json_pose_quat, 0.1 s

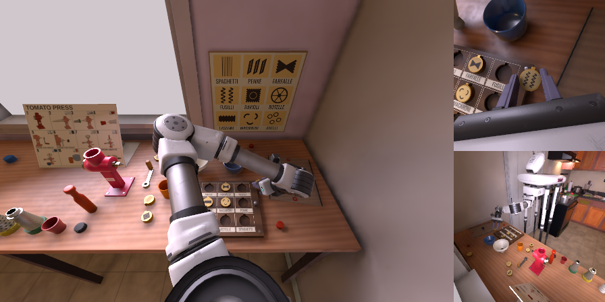R 650 -134 64, 57 31 -76, 47 -88 -1, 37. Base. Head 0 43. Camera 253 0 609, 73 0 -68, 0 -100 0
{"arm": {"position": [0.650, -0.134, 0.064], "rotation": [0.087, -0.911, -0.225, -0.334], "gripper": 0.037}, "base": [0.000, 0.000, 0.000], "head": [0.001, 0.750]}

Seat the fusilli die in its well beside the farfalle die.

{"arm": {"position": [0.650, -0.126, 0.065], "rotation": [0.087, -0.911, -0.225, -0.335], "gripper": 0.027}, "head": [-0.001, 0.749]}
